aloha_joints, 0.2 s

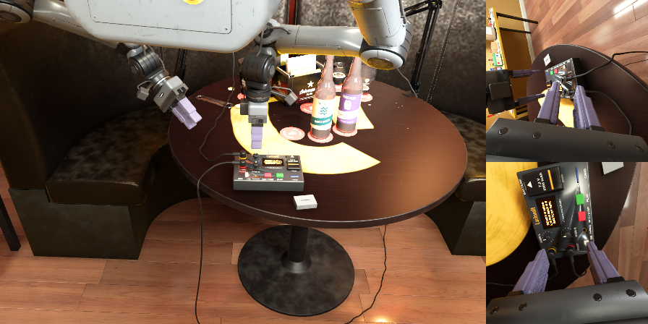R joints 44 24 -83 101 -83 -44 58, 308 -70 903, 1 0 -100, -97 -23 -1, 60. L joints 39 53 -81 101 -46 14 103, 295 109 936, -24 -73 -64, 23 59 -77, 24. Torso joints 758. Camera -668 -276 1510, 80 20 -57, 25 -97 1
[0.677, 0.921, -1.407, 1.767, -0.797, 0.251, 1.806, 0.25, 0.769, 0.418, -1.449, 1.761, -1.455, -0.760, 1.014, 0.64, 0.758]

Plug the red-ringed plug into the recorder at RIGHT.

[0.678, 0.921, -1.408, 1.767, -0.797, 0.251, 1.806, 0.25, 0.789, 0.415, -1.466, 1.761, -1.463, -0.738, 1.032, 0.64, 0.758]
